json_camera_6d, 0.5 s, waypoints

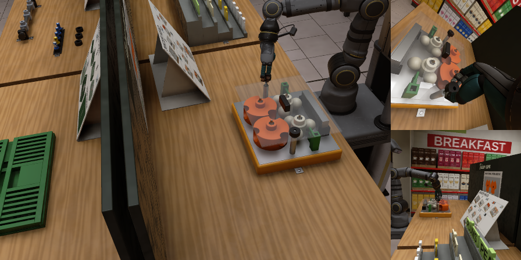R 248 -186 1357, 8 73 68, -32 66 -68, 24, tips 13 20 104, 18 56 105, 3 57 105. Base. Camera 949, -8 -74 -67
{"arm": {"position": [0.248, -0.186, 1.357], "rotation": [0.944, 0.159, -0.288, -0.318, 0.661, -0.679], "gripper": 0.024, "thumb": [0.013, 0.020, 0.104], "index": [0.018, 0.056, 0.105], "middle": [0.003, 0.057, 0.105]}, "base": [0.000, 0.000, 0.000]}

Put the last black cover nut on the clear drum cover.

{"arm": {"position": [0.248, -0.176, 1.365], "rotation": [0.945, 0.160, -0.287, -0.318, 0.661, -0.679], "gripper": 0.009, "thumb": [0.014, 0.033, 0.101], "index": [0.017, 0.047, 0.103], "middle": [0.004, 0.052, 0.104]}, "base": [0.000, 0.000, 0.000]}
